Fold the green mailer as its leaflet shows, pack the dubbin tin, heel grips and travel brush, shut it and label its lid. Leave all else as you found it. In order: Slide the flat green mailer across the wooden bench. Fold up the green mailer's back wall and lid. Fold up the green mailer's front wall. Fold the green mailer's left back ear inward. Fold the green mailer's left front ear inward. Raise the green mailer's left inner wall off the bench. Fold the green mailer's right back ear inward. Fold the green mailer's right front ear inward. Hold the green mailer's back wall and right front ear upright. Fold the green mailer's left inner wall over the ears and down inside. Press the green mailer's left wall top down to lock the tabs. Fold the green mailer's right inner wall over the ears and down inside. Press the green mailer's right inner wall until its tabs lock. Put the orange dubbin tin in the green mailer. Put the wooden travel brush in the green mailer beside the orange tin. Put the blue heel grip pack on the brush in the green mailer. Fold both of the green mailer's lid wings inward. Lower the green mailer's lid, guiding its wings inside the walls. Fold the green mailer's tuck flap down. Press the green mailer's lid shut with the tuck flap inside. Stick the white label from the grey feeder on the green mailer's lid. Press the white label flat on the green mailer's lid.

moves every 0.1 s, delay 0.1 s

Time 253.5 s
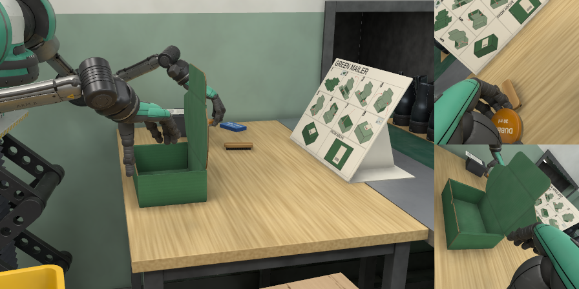C517 R466575476510597523541475588096t515488623i521606624m504607625r487607621l473601604e373544425 L488593615501600500400501496048t515486624i522426625m503420625r487425622l472426609e391573645

L453494464499503501500
L454494463499503501500
L456494461
L462496456500502500500
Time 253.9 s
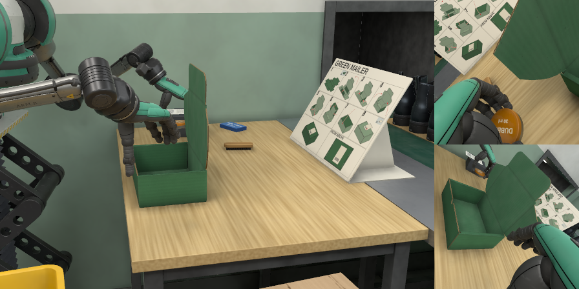C517 R466575476510597523541475588096t515488623i521606624m504607625r487607621l473601604e373544425 L469591600500600500400500500048t515486624i522426625m503420625r487425622l472426609e382577645

L469497451500502500500
L483498446
L497498443
L507499442
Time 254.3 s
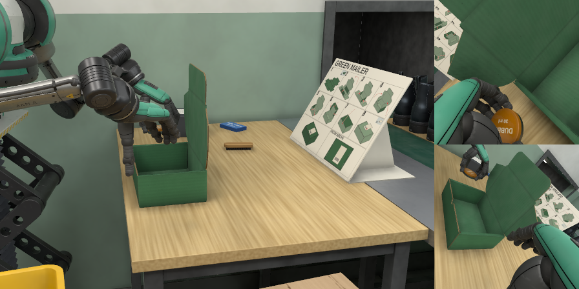C517 R466575476510597523541475588096t515488623i521606624m504607625r487607621l473601604e373544425 L459590576500600500400500502048t515486624i522426625m503420625r487425622l472426609e386583632

L512499442
L515499442500501500500e533497459
L516499443e537488466
L516499444e533486466
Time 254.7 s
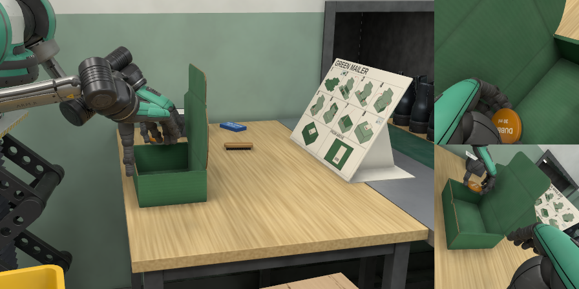C517 R466575476510597523541475588096t515488623i521606624m504607625r487607621l473601604e373544425 L465590551500600501400500502048t515486624i522426625m503420625r487425622l472426609e400581615

L517499445e525487460
L517499444e521486457
L515501447499501499500e523480466
L509514467e519483489
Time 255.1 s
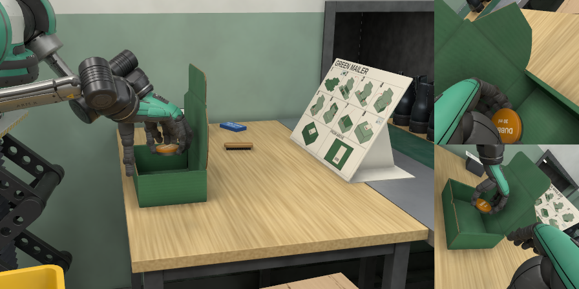C517 R466575476510597523541475588096t515488623i521606624m504607625r487607621l473601604e373544425 L471590530500600501400500503048t515486624i522426625m503420625r487425622l472426609e409577601

L504528490e507494506
L501536501e496505510
L500535502i498511498m501505499r502504499e492508507
L500530501
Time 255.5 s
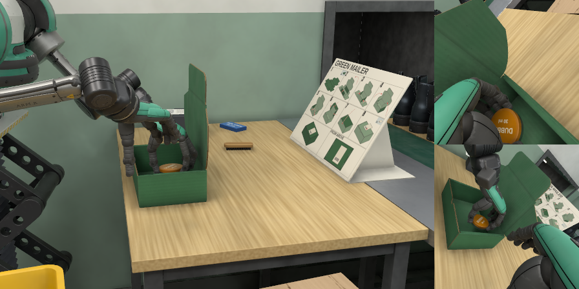C517 R466575476510597523541475588096t515488623i521606624m504607625r487607621l473601604e373544425 L473602525500600500400500503048t515486624i522426625m503420625r487425622l472426609e412573600

L500525501
L500518501
L499512501
L500505500
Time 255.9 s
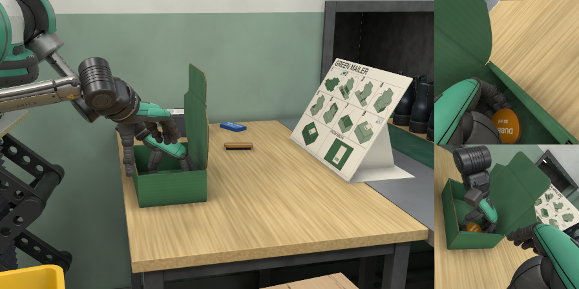C517 R466575476510597523541475588096t515488623i521606624m504607625r487607621l473601604e373544425 L473611525500600500400500503048t515486624i521426625m504420625r488425622l472426609e410576601

L500502500
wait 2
Lt500486499i499508499m500503500r500503500
Lt500495500i500503500m500501500r500501500
Lt500501500i500499500m500499500r500499500l500499500
Li500499500l500498500
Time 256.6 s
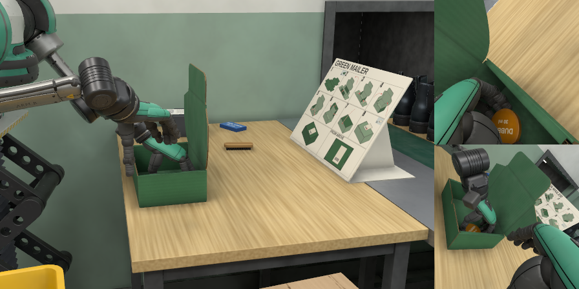C517 R466575476510597523541475588096t515488623i521606624m504607625r487607621l473601604e373544425 L473612525500600500400500503049t515487625i521425626m504420625r488425622l472426609e409576601

Lt500501500i500498500m500498500r500498500l500497500
Lt500502500i500498500m500497500r500497500l500497500
Lt500505500i500493500m500494500r500492500l500493500
Lt500509500i500486500m500489500r500487500l500484499
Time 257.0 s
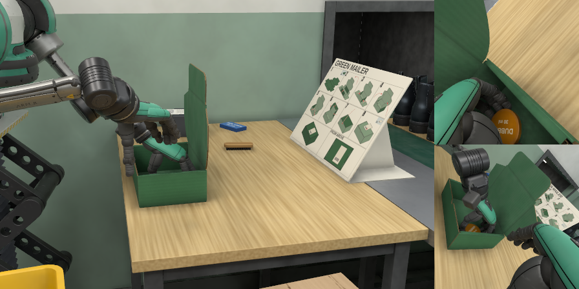C517 R466575476510597523541475588096t515488623i521606624m504607625r487607621l473601604e373544425 L473612525500600500400500503054t515489625i521423626m504418625r488422622l472423609e409576601

Lt500511500i500484500m500487500r500485500l500483497
Lm500492500
Lm500498500
hold
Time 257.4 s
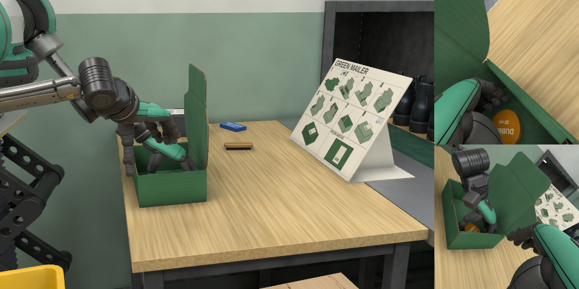C517 R466575476510597523541475588096t515488623i521606624m504607625r487607621l473601604e373544425 L473612525500600500400500503080t515500625i521406626m504404625r487406622l472407608e409576601

L500499500l500497499
L500494500
L500487500
L500475500
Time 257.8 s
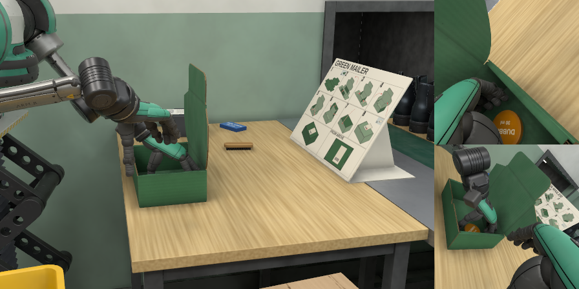C517 R466575476510597523541475588096t515488623i521606624m504607625r487607621l473601604e373544425 L473611525500600500400500503081t515501624i521405626m504405625r487405622l472404607e409576601

L500463500
L500454500e515487497
L497455504e521481504
L488471523e510491523
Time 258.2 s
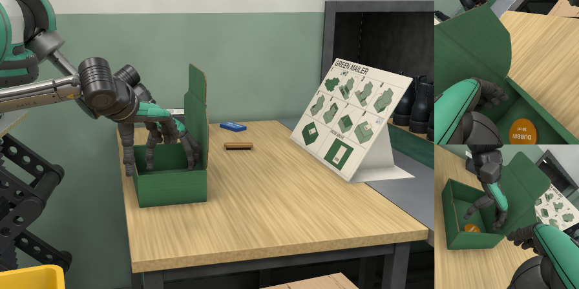C517 R466575476510597523541475588096t515488623i521606624m504607625r487607621l473601604e373544425 L473595525501600499400501503081t515501624i521405626m504405625r488405622l472404607e413573600

L479491543e493505541
L475501554e482511550
L475501557500499501500
L477501557
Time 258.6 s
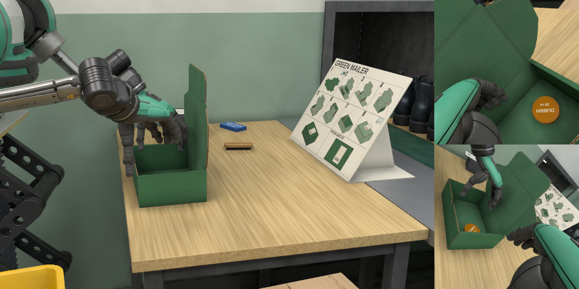C517 R466575476510597524541474588096t515488623i521606624m504607625r487607621l473601604e373544425 L465590542501600499400501503081t515501624i521405626m504405625r488405622l472404607e412572615

L480502558
L485502559501499501500
L488502560501498501500e468488553
L494501560500498501500e467482552
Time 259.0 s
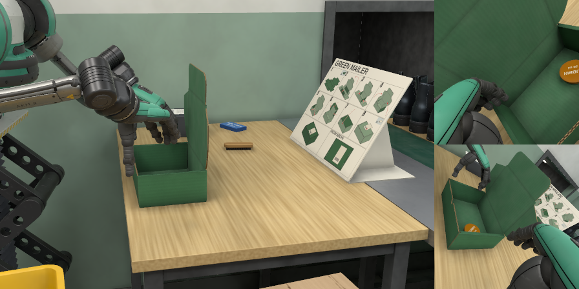C517 R466575476510597524541474587096t515488623i521606624m504607625r487607621l473601604e373544425 L457590567501600500400501502081t515501624i521405626m504405625r488405622l472404607e400573637

L500501560500498501500e465481546
L509501559500497500500e468480538
L518501556501497500500e475477531
L528502552
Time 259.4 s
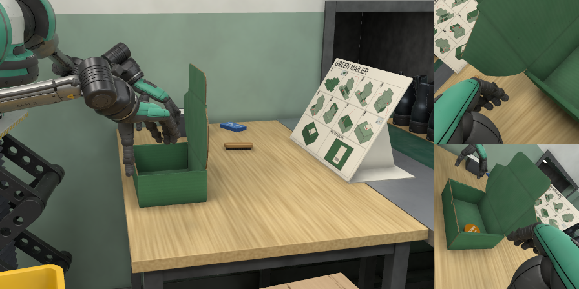C517 R466575476510597524541474587096t515488623i521606624m504607625r487607621l473601604e373544425 L458590592500600500400500498081t515501624i521405626m504405625r488405622l472404607e386565656

L537502546500498500500
L545503538
L551503531500499500500
L555503523
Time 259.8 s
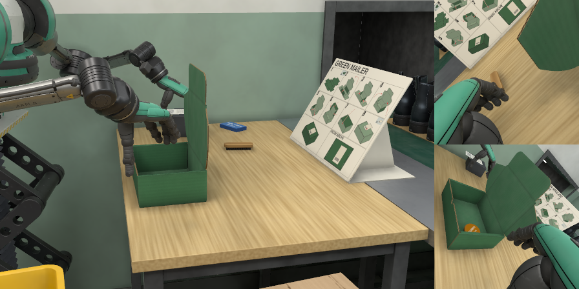C517 R466575476510597523541475588096t515488623i521606624m504607625r487607621l473601604e373544425 L475591610500600500400500496081t515501624i521405626m504405625r488405622l472404607e383559662

L557504517
L558504511501501499500
L559504508501502499500
L560505504501503499500
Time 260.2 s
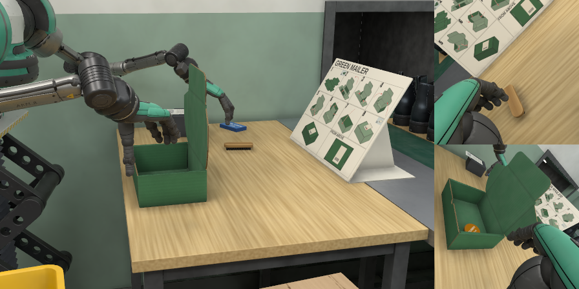C517 R466575476510597523541475588096t515488623i521606624m504607625r487607621l473601604e373544425 L499593618499600500400499497081t515501624i521405626m504405625r488405622l472404607e397560654

L556505502501503499500
L535503499
L513500498
hold
